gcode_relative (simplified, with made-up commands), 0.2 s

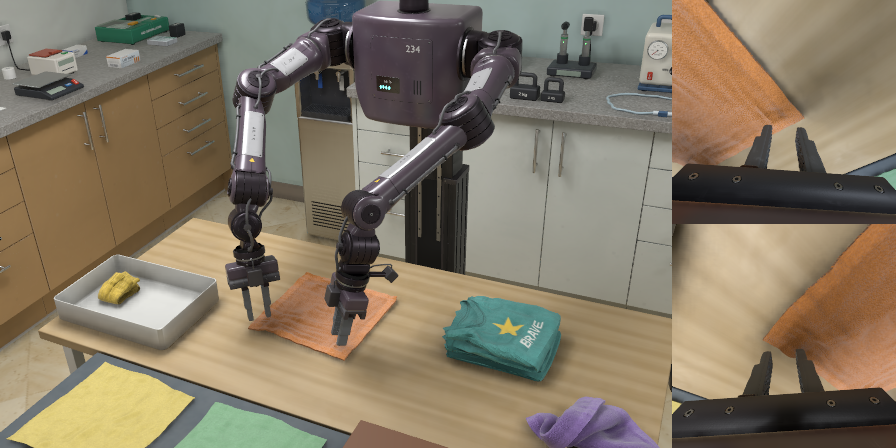R 656 -122 46, 17 17 -97, -71 71 0, 28. L 660 84 53, 17 -17 -97, 71 71 0, 28. Base. Camera 1732 708 985, -76 -44 -47, -47 88 -5

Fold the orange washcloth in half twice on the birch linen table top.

T1 G91 G1 X-0.1 Y0.2 Z-10.8
T2 G91 G1 X2.3 Y-1.7 Z-12.7
